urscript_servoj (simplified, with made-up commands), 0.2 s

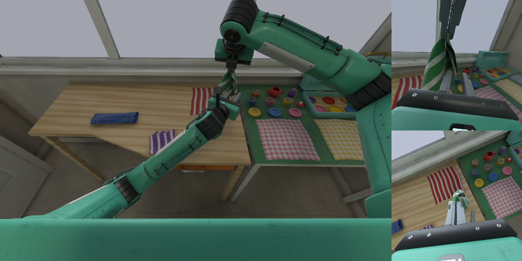R joints 87 30 -73 103 60 -103 79, 658 -133 1082, 49 -15 -86, -26 -96 1, 3. L joints 32 2 -53 104 -16 -47 39, 626 -155 990, 84 -53 -9, -53 -85 1, 25. Torso joints 611. Base. Head 0 52. Camera 131 -1 1394, 61 0 -79, 0 -100 0
right: servoj([1.5233, 0.5246, -1.2658, 1.7924, 1.0406, -1.8060, 1.3825])
right: rq_move(249)
left: servoj([0.5609, 0.0297, -0.9165, 1.8225, -0.2796, -0.8139, 0.6831])
left: rq_move(197)
set_torso([0.611])
set_base([0.000, 0.000, 0.0000])
set_head([-0.0017, 0.9072])

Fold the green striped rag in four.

right: servoj([1.5218, 0.5252, -1.2666, 1.7935, 1.0393, -1.8050, 1.3836])
right: rq_move(244)
left: servoj([0.5749, 0.0269, -0.9227, 1.8007, -0.2843, -0.8023, 0.7052])
left: rq_move(200)
set_torso([0.612])
set_base([0.000, 0.000, -0.0001])
